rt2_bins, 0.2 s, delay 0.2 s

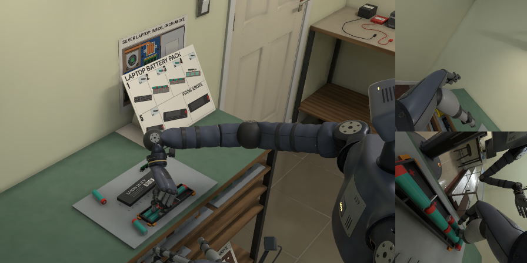R 627 -207 39, 34 44 -83, -79 61 0, 0, tips 14 36 124, 16 59 125, 6 43 74, -10 40 66, -21 39 60. L 550 205 315, 59 -79 -17, -80 -55 -23, 96, tips 15 12 123, 21 -106 124, 4 -106 125, -13 -107 122, -28 -104 102. Camera 554 959 1113, -2 -83 -55, -100 -1 7

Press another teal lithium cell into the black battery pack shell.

0 128 128 127 128 128 128 246 128 126 128 128 130 128 128 127 128 128 128 128 127 128 128 128 128 128 128 128 128 0 128 128 128 128 128 128 128 128 128 128 128 128 128 128 128
